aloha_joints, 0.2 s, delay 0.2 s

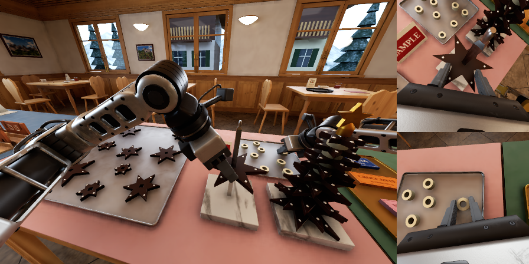R joints 111 42 -124 85 86 -37 34, 638 -230 820, 62 16 -77, 25 -97 0, 28. L joints 85 32 -58 123 87 -88 29, 370 11 928, 26 -48 -84, -88 -48 0, 57. Torso joints 229. Base. Camera 130 19 1132, 87 19 -45, 21 -98 0
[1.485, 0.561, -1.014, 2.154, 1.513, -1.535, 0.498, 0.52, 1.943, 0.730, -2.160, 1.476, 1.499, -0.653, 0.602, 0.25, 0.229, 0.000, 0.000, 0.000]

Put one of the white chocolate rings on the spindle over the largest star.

[1.305, 0.619, -1.125, 2.239, 1.307, -1.420, 0.478, 0.43, 1.968, 0.735, -2.138, 1.476, 1.529, -0.692, 0.575, 0.00, 0.229, 0.000, 0.000, 0.000]
